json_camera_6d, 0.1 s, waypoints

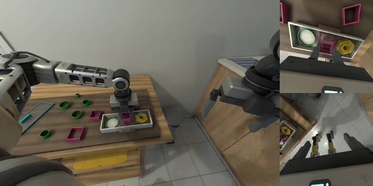R 253 77 297, 0 75 66, 92 26 -30, 110. L -67 110 505, 0 75 66, 99 -9 11, 37. Base. Camera 1292, 0 -75 -66
{"right": {"position": [0.253, 0.077, 0.297], "rotation": [0.400, -0.602, 0.691, 0.917, 0.262, -0.301], "gripper": 0.110}, "left": {"position": [-0.067, 0.110, 0.505], "rotation": [-0.138, -0.651, 0.746, 0.990, -0.087, 0.107], "gripper": 0.037}, "base": [0.000, 0.000, 0.000]}

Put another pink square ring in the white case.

{"right": {"position": [0.253, 0.077, 0.297], "rotation": [0.400, -0.602, 0.692, 0.917, 0.262, -0.301], "gripper": 0.110}, "left": {"position": [-0.068, 0.120, 0.515], "rotation": [-0.123, -0.653, 0.747, 0.992, -0.078, 0.094], "gripper": 0.032}, "base": [0.000, 0.000, 0.000]}
